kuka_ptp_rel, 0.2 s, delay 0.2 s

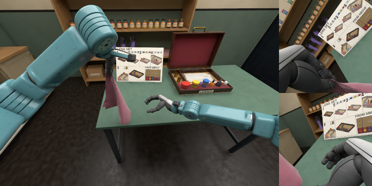R joints 62 50 -87 97 -126 3 -96, 521 -90 137, 0 88 -47, 100 1 1, 50, tips 15 15 124, 21 79 125, 4 80 125. L joints 84 15 -57 102 33 -115 52, 532 86 361, 14 21 -97, -99 2 -14, 0, tips 15 -41 125, 23 -48 125, 5 -47 126. Torso joints 371. Base. Head -5 42. Camera 131 -7 594, 74 -6 -67, -9 -100 0

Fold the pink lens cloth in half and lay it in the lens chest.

R: PTP_REL {A1 0.07, A2 0.02, A3 0.03, A4 0.06, A5 0.04, A6 0.10, A7 0.01}
R: GRIP(50.1)
L: PTP_REL {A1 6.21, A2 -1.98, A3 -8.59, A4 -4.98, A5 4.89, A6 0.10, A7 -0.99}
